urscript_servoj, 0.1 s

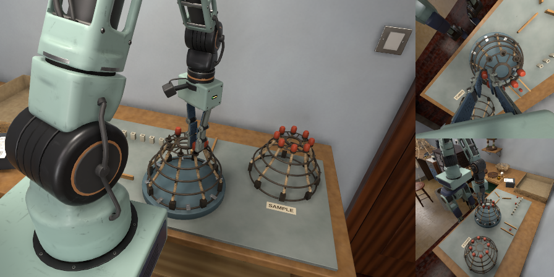R joints 20 20 10 125 -6 35 24, 404 -74 226, -1 0 -100, 50 86 0, 17. Torso joints 423. Base. Camera -218 -219 686, 81 15 -57, 23 -97 8
servoj([0.3510, 0.3530, 0.1729, 2.1875, -0.0995, 0.6140, 0.4191])
rq_move(224)
set_torso([0.423])
set_base([0.000, 0.000, 0.0000])

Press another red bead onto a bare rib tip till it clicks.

servoj([0.3433, 0.3735, 0.1674, 2.1931, -0.1062, 0.5870, 0.4271])
rq_move(255)
